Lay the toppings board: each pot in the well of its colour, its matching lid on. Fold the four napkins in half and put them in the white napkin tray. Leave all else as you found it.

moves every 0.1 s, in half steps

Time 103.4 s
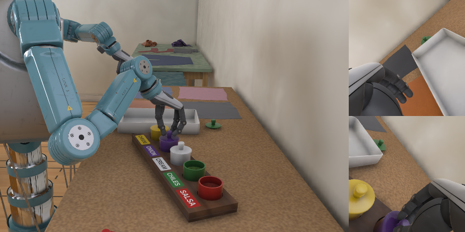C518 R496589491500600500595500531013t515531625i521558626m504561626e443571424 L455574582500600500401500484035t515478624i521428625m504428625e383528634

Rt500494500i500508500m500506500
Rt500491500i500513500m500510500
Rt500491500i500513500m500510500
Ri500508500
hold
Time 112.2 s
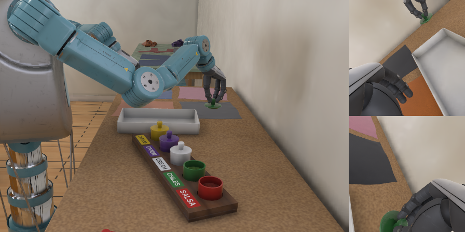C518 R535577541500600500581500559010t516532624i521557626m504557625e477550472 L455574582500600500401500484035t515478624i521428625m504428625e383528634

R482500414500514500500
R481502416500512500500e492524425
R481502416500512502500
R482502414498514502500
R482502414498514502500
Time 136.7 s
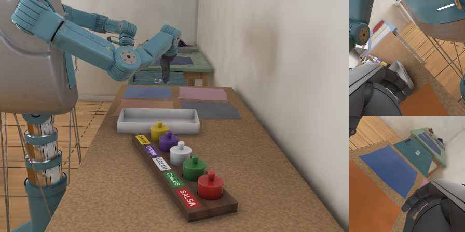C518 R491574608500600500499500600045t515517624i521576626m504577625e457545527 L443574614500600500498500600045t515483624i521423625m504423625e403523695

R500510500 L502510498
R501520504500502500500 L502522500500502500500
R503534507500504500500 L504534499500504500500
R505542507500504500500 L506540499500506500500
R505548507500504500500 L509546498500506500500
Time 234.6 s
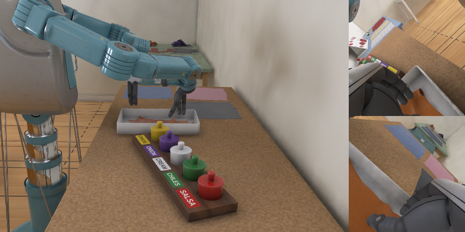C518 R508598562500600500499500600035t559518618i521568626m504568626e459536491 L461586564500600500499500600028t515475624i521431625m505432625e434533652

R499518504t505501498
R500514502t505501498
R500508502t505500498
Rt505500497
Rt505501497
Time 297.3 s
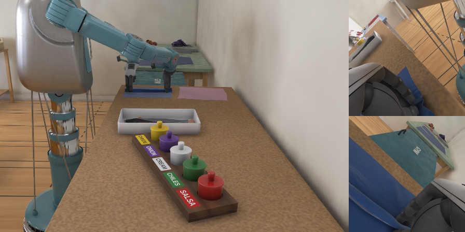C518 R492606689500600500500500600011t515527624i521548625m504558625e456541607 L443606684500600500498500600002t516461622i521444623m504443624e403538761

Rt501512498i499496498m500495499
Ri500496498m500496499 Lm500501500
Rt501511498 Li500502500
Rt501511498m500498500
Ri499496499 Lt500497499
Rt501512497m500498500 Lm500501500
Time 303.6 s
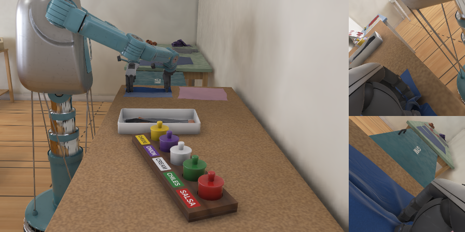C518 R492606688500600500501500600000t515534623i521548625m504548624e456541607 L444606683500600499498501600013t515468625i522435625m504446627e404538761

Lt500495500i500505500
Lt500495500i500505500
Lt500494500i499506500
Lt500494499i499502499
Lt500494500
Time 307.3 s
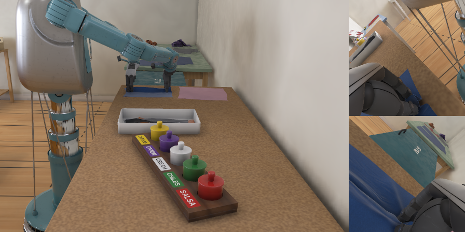C518 R492606688500600500501500600000t515534623i521548625m504548624e456541607 L444606683500600500498500600000t516457625i521441625m504445626e404538761

R500496500e505492497 L502498502t502477491i500512495m501508496
R500488500e508488493 L502490502t502472488i499515494m501510495
R500476500e510486490 L500478502
R500468500 L500468500t502472488i499515494
R500462498 L500462500
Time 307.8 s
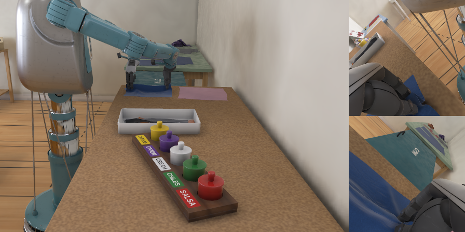C518 R492601688500600500500500600000t514534623i521548625m504549624e458538605 L444601684500600500498500600000t515456625i521442625m504444626e404536762

R500460498 L502460500
R503458497 L503458497t503471487i499517493m501513494
R505460495 L503460495
R508460493500498502500 L506462493500498500500
R508462490500496502500 L508464492500496500500
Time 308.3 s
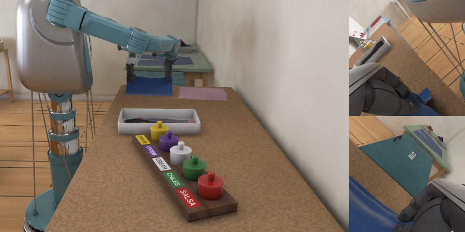C518 R493590687500600500500500600000t514534623i521548625m504549624e461533602 L445590683500600500497500600000t516455625i521441625m504444627e405532763

R509464486500494500500 L511464488500496500500
R514466485500494500500 L514464485500496500500
R516468483500496500500 L516468483500494500500
R518472481500496500500 L520472484500494500500
R521474480 L522474482500496500500e525486487
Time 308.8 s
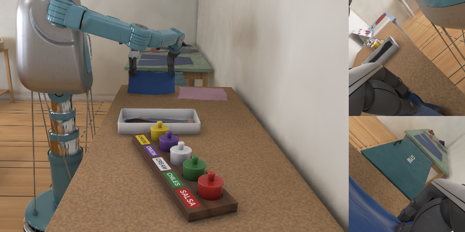C518 R497581683500600500495500600000t515534623i521548625m504549624e463529599 L449581678500600500492500600000t516455625i521441625m504444627e409529761

R523478478 L525476481e526488485
R527482477 L525482477e526490483
R530484476 L527484477
R530488476 L529486478
R530490474 L531488478
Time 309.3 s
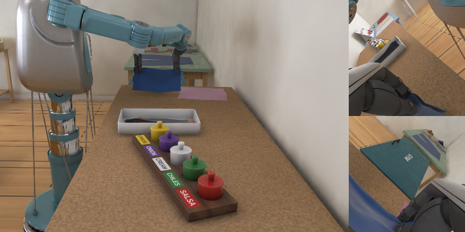C518 R505577676500600500495500600000t515534623i521548625m504549624e464527597 L456577673500600500492500600000t516455625i521441625m504444627e416526756

R527490477500502500500 L527492479500502500500
R525492481 L522492482
R517494487 L517494487
R510496492 L512496490
R505498497 L507498495
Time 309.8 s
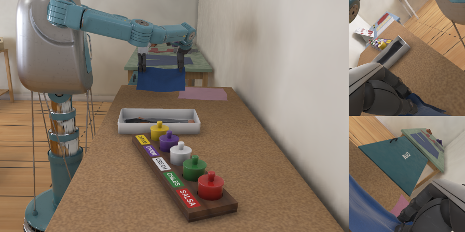C518 R509575672500600500496500600000t515534623i521548625m504549624e464525597 L461575669500600500493500600000t516455625i521441625m504444627e421526751

hold
hold
R500500500
hold
hold
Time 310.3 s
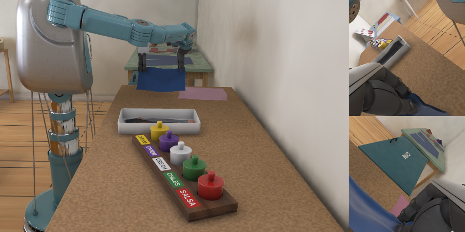C518 R509575672500600500496500600000t515534623i521548625m504549624e464525597 L461575669500600500493500600000t516455625i521441625m504444627e421526751

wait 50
B500499500
B499494500
B496485500
B493473500
B491462500
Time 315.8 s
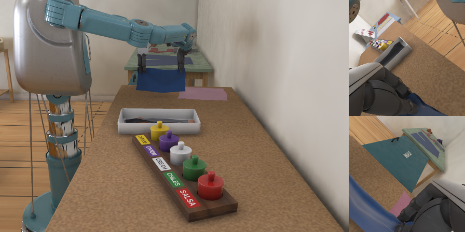C518 R509575664500600500496500600000t515534623i521548625m504549624e464525591 L461575660500600500493500600000t516455625i521441625m504444627e421526744

B489453499
B488446499
B487441500
B486438500
B485438499
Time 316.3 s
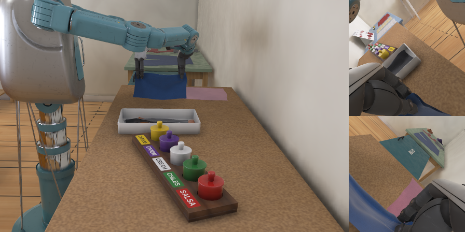C518 R509575631500600500496500600000t515534623i521548625m504549624e464525559 L461575627500600500493500600000t516455625i521441625m504444627e421526713

B486440499
B487444500
B488451500
B490459499
B493469499
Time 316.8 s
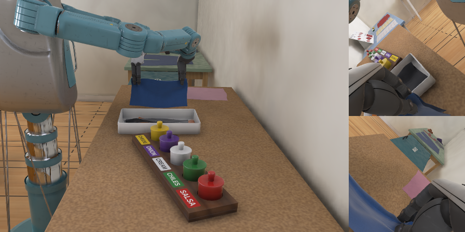C518 R509575602500600501496499600000t515534623i521548625m504549624e463525529 L460575598500600500493500600000t516455625i521441625m504444627e421526683

B495479500
B498491500
hold
hold
hold
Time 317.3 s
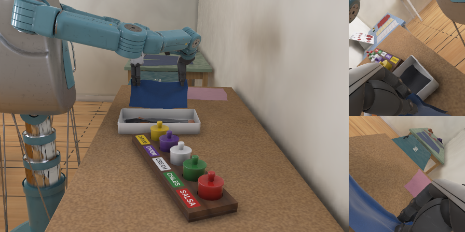C518 R509575599500600500496500600000t515534623i521548625m504549624e463525523 L460575596500600500493500600000t516455625i521441625m504444627e421526678

hold
hold
hold
hold
hold
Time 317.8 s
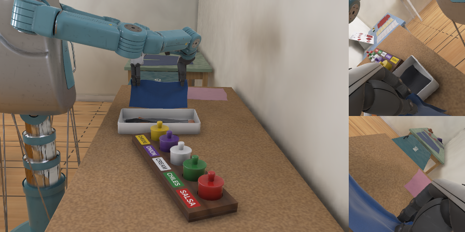C518 R509575598500600500496500600000t515534623i521548625m504549624e463525523 L460575595500600500493500600000t516455625i521441625m504444627e421526678

hold
hold
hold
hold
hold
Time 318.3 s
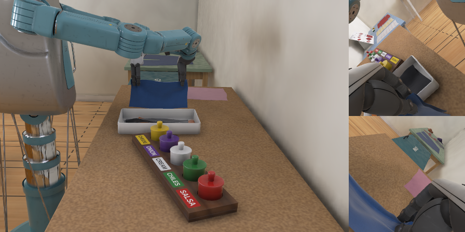C518 R509575598500600500496500600000t515534623i521548625m504549624e463525523 L460575595500600500493500600000t516455625i521441625m504444627e421526677

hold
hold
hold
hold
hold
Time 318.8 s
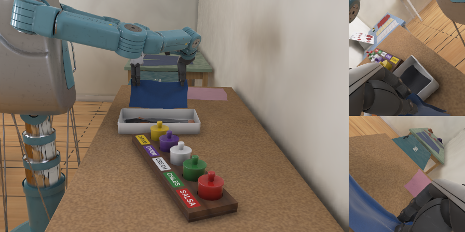C518 R509575598500600500496500600000t515534623i521548625m504549624e463525523 L460575595500600500493500600000t516455625i521441625m504444627e421526677

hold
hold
R501506496 L501506496
R502512490 L502512490
R503518484 L504518482
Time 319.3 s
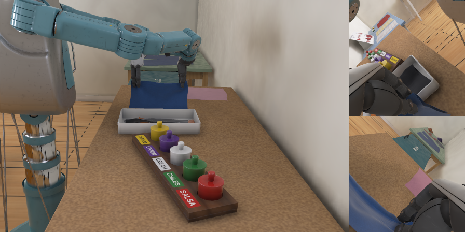C518 R509577597500600500496500600000t515534623i521548625m504549624e463526523 L461577594500600500493500600000t516455625i521441625m504444627e421527677

R504522480 L505520479
R505526477 L505524477
R506526473500498500500 L504526474
R504526472 L504526472
R504526470 L504524470
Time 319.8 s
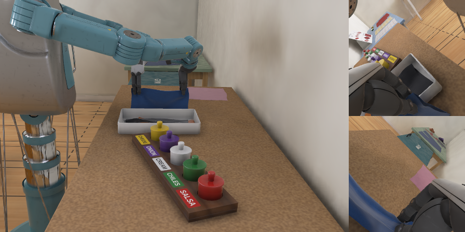C518 R510583590500600500496500600000t515534623i521548625m504549624e463529519 L462583587500600500493500600000t516455625i521441625m504444627e424530671

R502522470 L503522468
R502520470 L503522468
R503518468 L501518467
R501516466 L501516467
R502514464 L501514466
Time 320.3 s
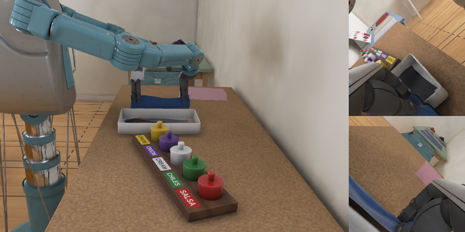C518 R511588582500600500496500600000t515534623i521548625m504549624e462533512 L462588578500600500493500600000t516455625i521441625m504444627e427534664

R502512464 L502512464
R502510464 L502508462
R500508463 L502508464
R500508463 L500508461e512500472
R502508462 L500508461
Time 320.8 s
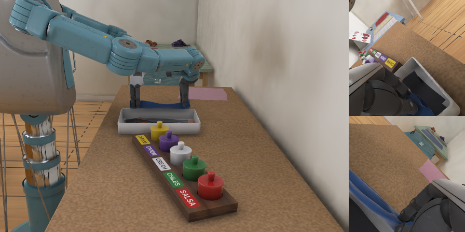C518 R511591572500600500496500600000t515534623i521548625m504549624e461535504 L462591568500600500493500600000t516455625i521441625m504444627e430535656

R502508462e498498471 L502508462498498498500
R500508463 L502508464
R502510464 L500510463500500500500
R502512464 L500510463
R502512464 L502512464
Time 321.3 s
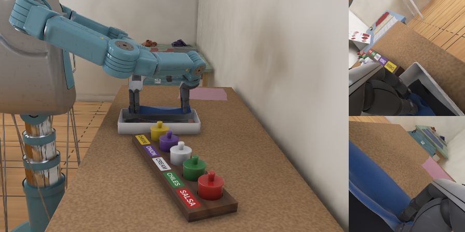C518 R511593562500600500496500600000t515534623i521548625m504549624e459535497 L463593559500600500493500600000t516455625i521441625m504444627e433537647

R500514463 L502514464
R500514463 L500514463
R502514464 L501514466
R503512468 L502512470
R502510474 L502510474
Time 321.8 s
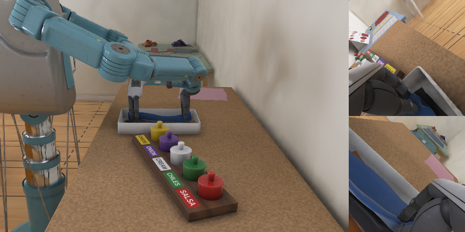C518 R511597553500600500496500600000t515534623i521548625m504549624e457537491 L463597550500600500493500600000t516455625i521441625m504444627e433539638

R500508482 L500508480
R499506487 L499506485
hold
hold
hold
hold
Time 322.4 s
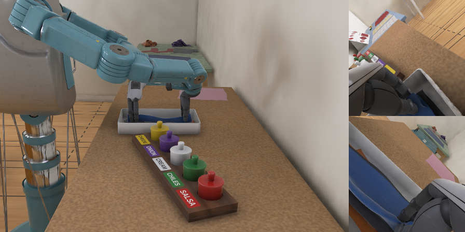C518 R511598551500600500496500600000t515534623i521548625m504549624e457537490 L463598547500600500493500600000t516455625i521441625m504444627e433540635

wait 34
Rt503518494i499490495m500500499 Lt502481492i500511496m500507496
Rt501503499i501509501m500511501 Lt500502498i500500499m500496498
Rt501491501i500518501m500513501 Lt500513499i500491500m500489499
Rt500487501i500520500m500517501 Lt500519499i500488500m501487499
Rm500513501 Lt499520500
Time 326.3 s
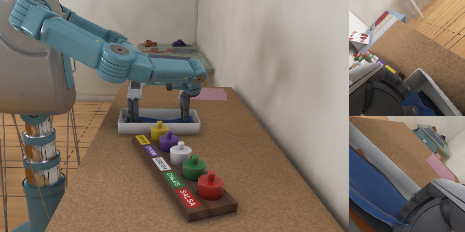C518 R511598551500600500496500600018t515529624i521563626m504562625e457537490 L463598547500600500493500600016t516465624i521435625m504435625e433540635

Rt500495501m500507501 Lt499511500i500496500m500496500
Ri500502500
hold
hold
Lt500499500
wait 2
R500494498 L500492498
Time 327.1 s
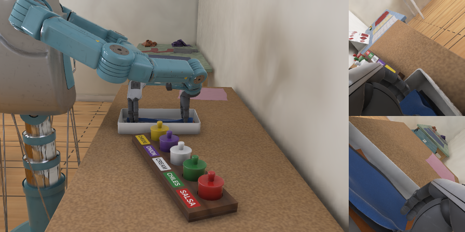C518 R511598551500600500496500600030t515524625i521570625m504569626e457537490 L463598547500600500493500600030t515476624i521430625m504431625e433540635

R501486496 L500486498
R501478494 L499478494
R501472494 L500472492
R501466496 L499466494e510476500
R500464498 L500466500
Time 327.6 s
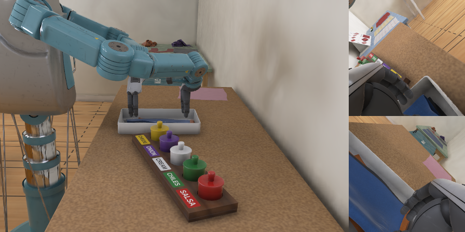C518 R511591550500600500496500600030t515524625i521570625m504569626e457535488 L463591546500600500493500600030t515475624i521430625m504431625e435536635

R500466502 L499466504
R499468506 L501466506
R500468510e506480499 L500468510
R501468515 L501468515
R500470520 L500470520
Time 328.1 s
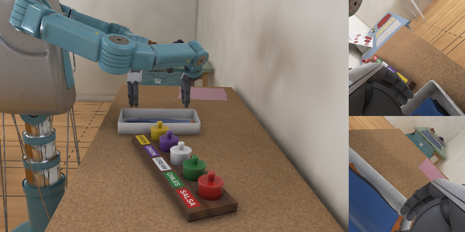C518 R511582552500600500496500600030t515524625i521570625m504569626e458531487 L463582548500600500493500600030t515475624i521430625m504431625e436531638

R497472524 L499472522
R499472524 L499474524
R501474525 L499474524
R499478524 L501478525
R499482522 L500482520
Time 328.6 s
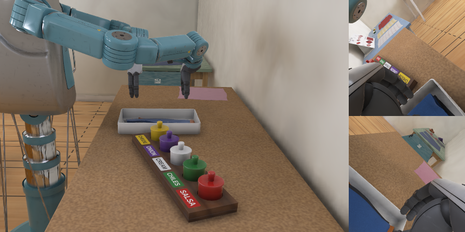C518 R511576558500600500496500600030t515524625i521570625m504569626e460528490 L463576555500600500493500600030t515475624i521430625m504431625e436528645

R499486516 L501486516
R500490508 L500490510
R499496504
hold
L500500500
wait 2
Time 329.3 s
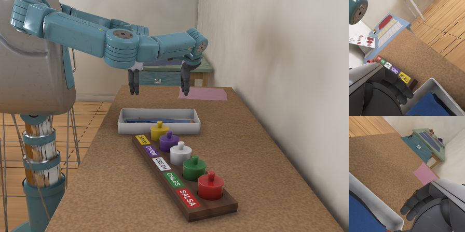C518 R511574560500600500496500600030t515524625i521570625m504569626e461527491 L463574557500600500493500600030t515475624i521430625m504431625e436527647

B501503500
B503511500
R502500502 B506522500
B508533501
B511543501
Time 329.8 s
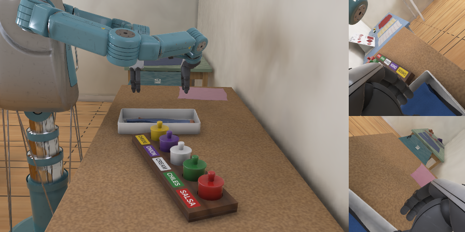C518 R512574572500600501495499600030t515524625i521570625m504569626e461527501 L463574568500600500493500600030t515475624i521430625m504431625e436527656

B513551501
B515556501
B515560501
B516562501
B516562501
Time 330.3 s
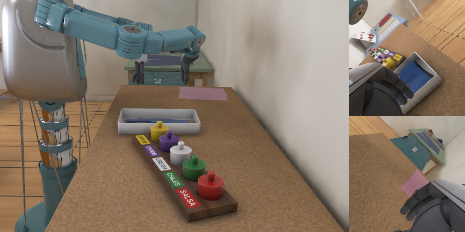C518 R513574606500600500495500600030t515524625i521570625m504569626e463527533 L464574602500600500492500600030t515475624i521430625m504431625e437527689

B515559501
B514554501
L498500498 B512547501
B510538501
B507528500
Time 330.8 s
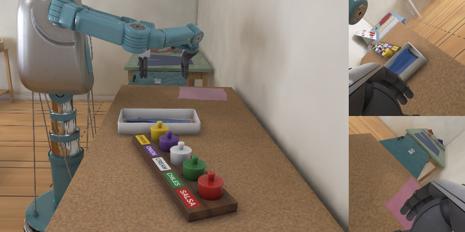C518 R514574634500600500495500600030t515524625i521570625m504569626e464527563 L465574630500600500492500600030t515475624i521430625m504431625e438527718

R499500496500500500500 B504518500
hold
hold
hold
hold
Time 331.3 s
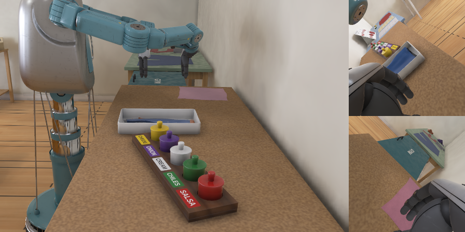C518 R514574636500600500495500600030t515524625i521570625m504569626e464527567 L465574632500600500492500600030t515475624i521430625m504431625e438527723

hold
hold
hold
hold
hold
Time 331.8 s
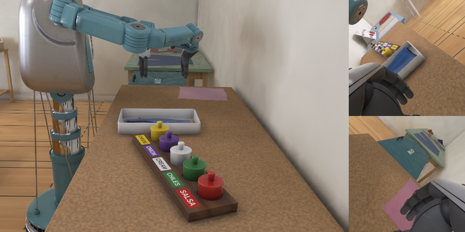C518 R513574637500600500495500600030t515524625i521570625m504569626e464527567 L465574633500600500492500600030t515475624i521430625m504431625e438527723

R499502504500504500500 L507502514500496500500
R498504508500510500500 L514502530500490500500
R497506512500516500500 L520504547500486500500
R495508515500520500500 L526506561500482500500
R494508517500524500500 L532506570500480500500
